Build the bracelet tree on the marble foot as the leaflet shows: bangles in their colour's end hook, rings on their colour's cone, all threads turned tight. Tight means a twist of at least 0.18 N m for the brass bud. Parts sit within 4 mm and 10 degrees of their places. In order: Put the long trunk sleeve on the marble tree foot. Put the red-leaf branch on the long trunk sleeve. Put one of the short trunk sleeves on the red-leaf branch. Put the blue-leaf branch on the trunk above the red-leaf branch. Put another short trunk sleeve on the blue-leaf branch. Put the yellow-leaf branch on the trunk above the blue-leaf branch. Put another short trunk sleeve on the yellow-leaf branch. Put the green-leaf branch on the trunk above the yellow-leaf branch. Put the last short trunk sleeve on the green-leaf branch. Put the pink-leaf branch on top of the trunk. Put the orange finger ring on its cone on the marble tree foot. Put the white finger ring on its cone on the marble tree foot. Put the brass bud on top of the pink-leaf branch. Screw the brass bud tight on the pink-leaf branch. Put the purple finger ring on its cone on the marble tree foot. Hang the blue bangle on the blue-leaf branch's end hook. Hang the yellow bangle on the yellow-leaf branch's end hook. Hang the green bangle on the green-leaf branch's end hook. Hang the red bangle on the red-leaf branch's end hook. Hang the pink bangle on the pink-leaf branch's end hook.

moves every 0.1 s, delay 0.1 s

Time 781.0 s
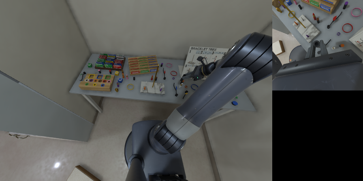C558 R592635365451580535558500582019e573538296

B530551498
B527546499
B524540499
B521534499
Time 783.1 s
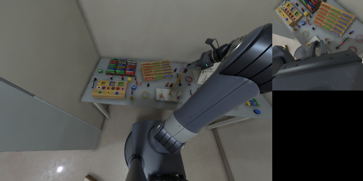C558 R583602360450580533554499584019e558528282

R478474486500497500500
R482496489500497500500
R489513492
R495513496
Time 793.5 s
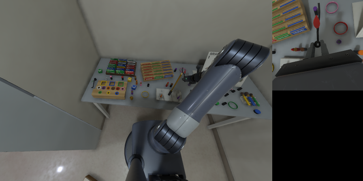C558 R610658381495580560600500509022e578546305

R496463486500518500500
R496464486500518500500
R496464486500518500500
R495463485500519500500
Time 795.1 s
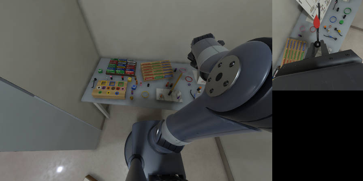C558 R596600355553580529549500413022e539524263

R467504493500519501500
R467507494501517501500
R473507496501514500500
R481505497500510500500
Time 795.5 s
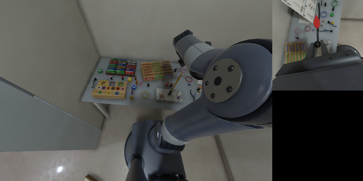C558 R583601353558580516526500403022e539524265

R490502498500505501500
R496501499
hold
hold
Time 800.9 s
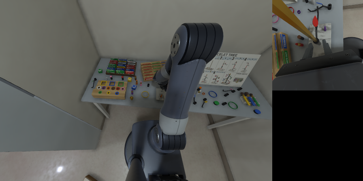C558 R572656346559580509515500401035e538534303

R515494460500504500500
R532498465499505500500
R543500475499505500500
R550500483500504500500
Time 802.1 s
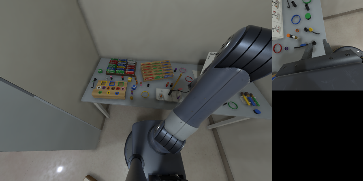C558 R629655323560580498497500400038e566534293

R553501493500504499500
R551503496500504499500
R552505499500504500500
R551507502500504500503
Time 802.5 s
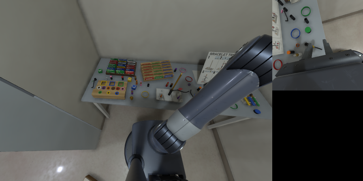C558 R652656321559580495491500400038e579540294

R551510504500504499500
R550512508500503499500
R549514511500503499500
R546515513500504500500
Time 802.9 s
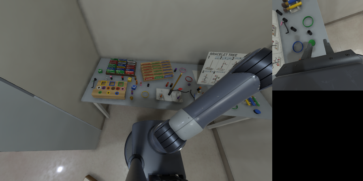C558 R672661323559580492486500401041e590548296

R544516514500504500500
R539514512500503499500
R529510509500502499500
R518506506
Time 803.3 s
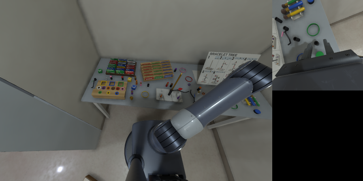C558 R690668328559580488481499402041e601563301

R508502503
hold
hold
R499499500
hold
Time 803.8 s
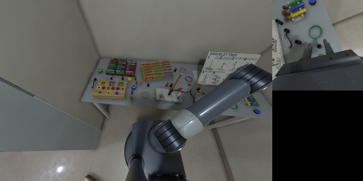C558 R694669329559580488481500402041e604567302

hold
hold
hold
R498499499
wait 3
R498507501
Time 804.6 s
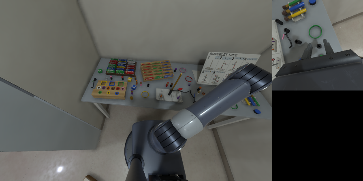C558 R693669329559580488481500402041e604567302

R496516502
R497521502
R498522500
R499520500
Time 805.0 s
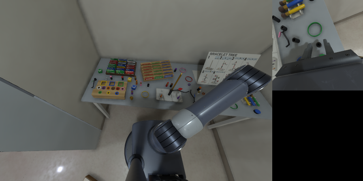C558 R692675330559580488481500402041e606570303

R499517500
R499510500
hold
hold
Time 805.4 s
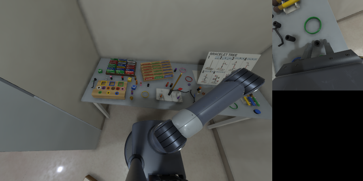C558 R692683330559580488481500402041e608575305

R499499499500500500474
hold
hold
hold
hold
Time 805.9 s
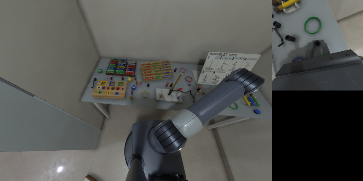C558 R692683330559580488481500402021e608575305

hold
hold
R499499500501500500494
hold
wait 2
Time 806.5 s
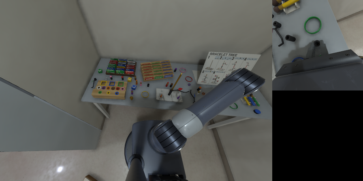C558 R692683330559580489481500402020e608575305

hold
R500488499
R498475500
R492462501
R484456502499499500500
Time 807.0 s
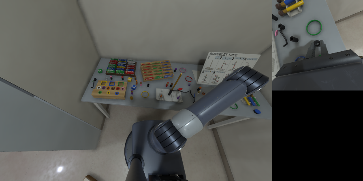C558 R691673330559580489481501402020e604568303

R473458504499498500500
R463462507500498500500
R458465508500497500500
R457465507500497500500
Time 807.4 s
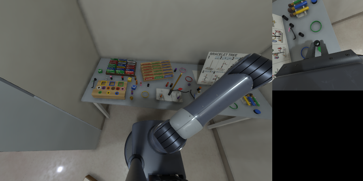C558 R677656333560580491485500401020e591552301

R458465507500497500500
R458466507500497501500
R459467507500497501500
R459466507500497500500
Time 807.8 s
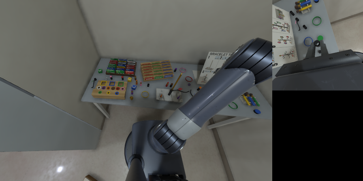C558 R661642336560580493489500401020e580542297

R459466508500497500500
R459466508500497500500
R458465507500497500500
R459466507500497501500
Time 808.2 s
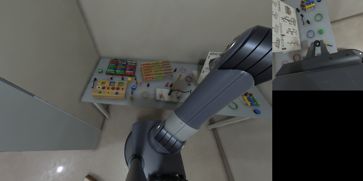C558 R642627339561579496494500400020e564532290

R459466508500497501500
R459467508500497500500
R457466508500497500500
R457467508500497501500
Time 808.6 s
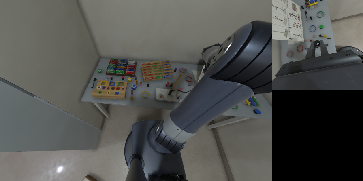C558 R624612343561579499499500400020e551527281

R457472508500497501500
R454476509500497500500
R451483510500496500500
R449490510499496500500
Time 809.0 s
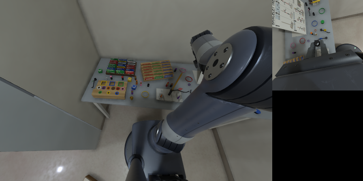C558 R601600347560580503505500400020e541524270

R450498510500497500500
R452503510500497501500
R461505508
R473505505500499500500
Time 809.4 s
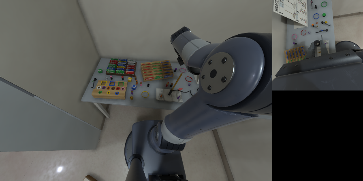C558 R582600351560580505509500400020e540524269

R486503503500499500500
R495501502
hold
hold
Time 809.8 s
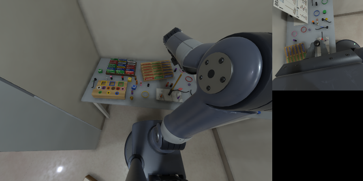C558 R577601352560580506510500400020e539524270

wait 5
R501500499
hold
R501500500
hold
hold
hold
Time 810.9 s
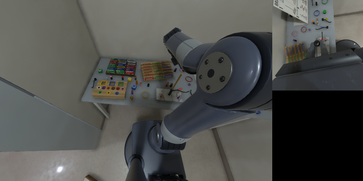C558 R577601352560580506510500400020e539524270

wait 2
R500506499
R499513498
R499515499
R499514500500500501500
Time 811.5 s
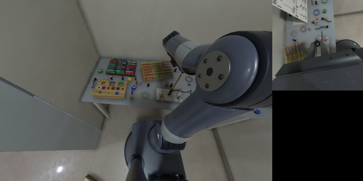C558 R577606352560580506510500400020e539524271

R500515500
R500516499
R500519499
R500523500
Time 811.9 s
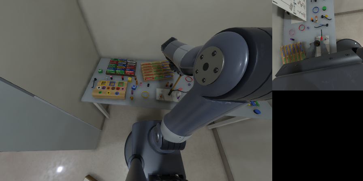C558 R576613352560580506510500400020e539525275

R501532500
R501542500
R500546500
R500547500
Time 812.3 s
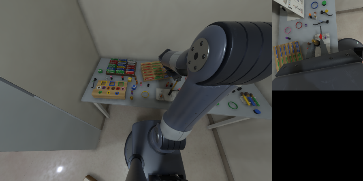C558 R576630352560580505509499400020e539527286

R500546500
R500546499
R500538499
R500530500
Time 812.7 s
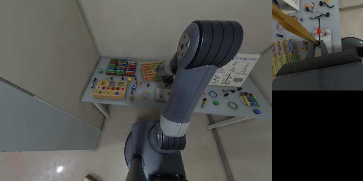C558 R576650352560580505510500400020e540533301

R500520499
R500514499
R500507499
hold
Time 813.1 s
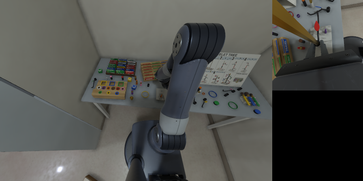C558 R576656352560580505510500400020e540536306

hold
R500500500500500500513
hold
hold
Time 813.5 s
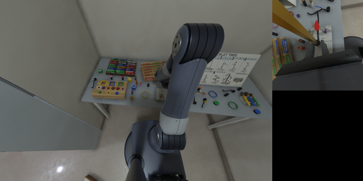C558 R576657352560580505510500400033e540536307

hold
R500498499
R494490499
R488480497500499500500
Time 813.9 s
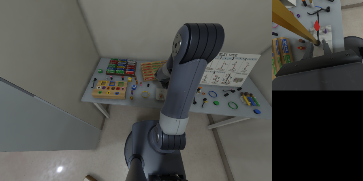C558 R575655352560580505510500400033e539535305

R486467492500496500500
R488459486500493500500
R492453481500491500500
R497452479500489500500
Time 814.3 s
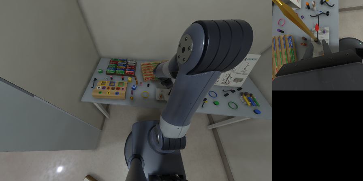C558 R570638347559580511519500402033e538527285

R503453477500487500500
R509456476500486500500
R519461476500485500500
R530469477499485500503
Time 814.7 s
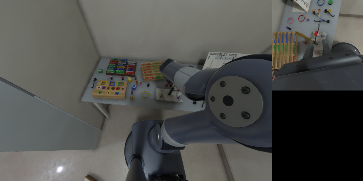C558 R574618336555580525540501408033e538524252

R540480479499485500500
R546489481499485500500
R544498485499487499500
R542503488500489499500
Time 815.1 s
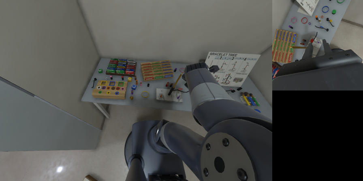C558 R592613328548580535559500419036e528526242

R541509491500489499500
R539514494500488499503
R537519496499487500500
R531525500499488500500
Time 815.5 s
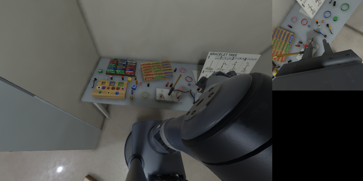C558 R609618325541580544572501431039e530524255

R528533503500488499500
R524538506500487499500
R522545508500487499500
R519547511500487499500
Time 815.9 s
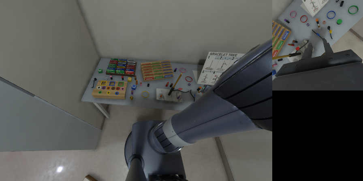C558 R619632327533580550583500444039e546524266

R517548511500487499500
R516548511500487500500
R516547511500488500500
R514539510500490499500
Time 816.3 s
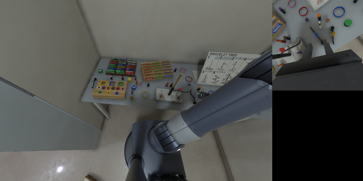C558 R627656332522580555593501462039e578535281

R510530507500492499500
R506517504501495499500
R502507501
R500501500500499500500
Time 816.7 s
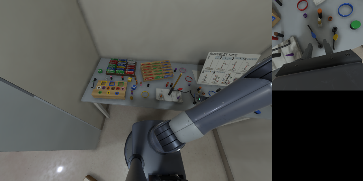C558 R630666334519580558595500470039e588542285

R499500500
hold
hold
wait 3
R499499500
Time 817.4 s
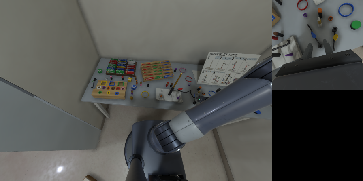C558 R630666334518580558595500470039e588542285

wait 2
R499501500
R499508499
R499516499
R500521499
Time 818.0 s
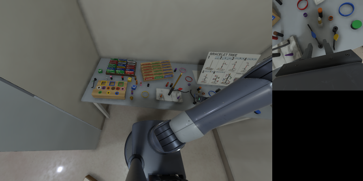C558 R630668334518580558595500470039e590544286

R500523499
R499522499
R499520500
R500519500
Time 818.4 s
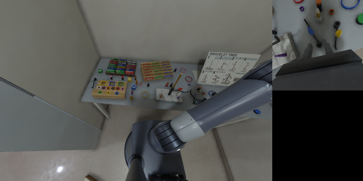C558 R630678333518580558595500470039e597551289

R500517500
R500510500
R499503500
hold
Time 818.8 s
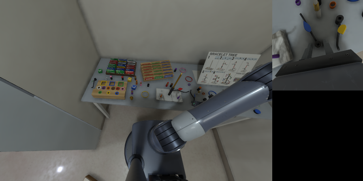C558 R630684334518580558595500470039e601555291

R499499499500500500478
hold
hold
R500500500
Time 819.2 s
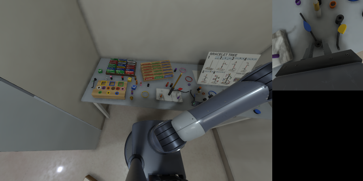C558 R630684333518580558595500470024e601555290

hold
hold
R500500500500500500494
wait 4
R499488500
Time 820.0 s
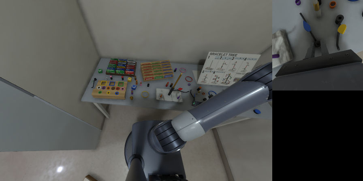C558 R630684333518580558595500470022e601555290

R499475500
R498462500500499500500
R496454501500497500500
R491450503500491500500
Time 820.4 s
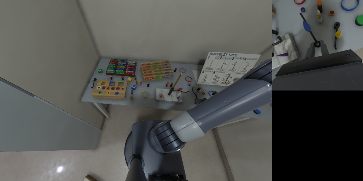C558 R629668334517580558596500472022e590544285

R487452506500486500500
R484454506500483500500
R482459506500482501500
R481459506500481500500
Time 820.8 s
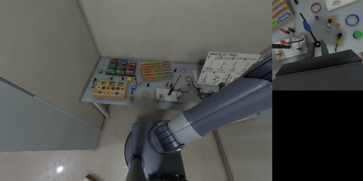C558 R624650336505580560600500492022e579535280

R482460506500482500500
R482460506500482500500
R482460505500481501500
R482461505500481501500
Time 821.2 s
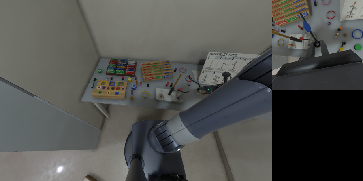C558 R616633339488580559598500520022e568530276

R482460506500481500500
R482460506500482500500
R482461505500482501500
R481464506501482501500
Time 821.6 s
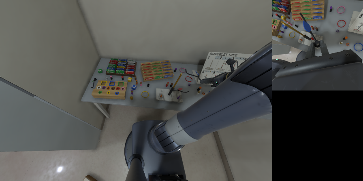C558 R607613341470580552586500550022e559527273

R479468507501482500500
R475474508500481500500
R472480509500481500500
R468489510500481501500
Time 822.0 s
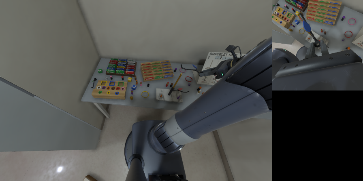C558 R596601345457580541569500573022e556526274

R466496511500482501500
R463502513500482500500
R463506513500483500500
R470506510500487501500
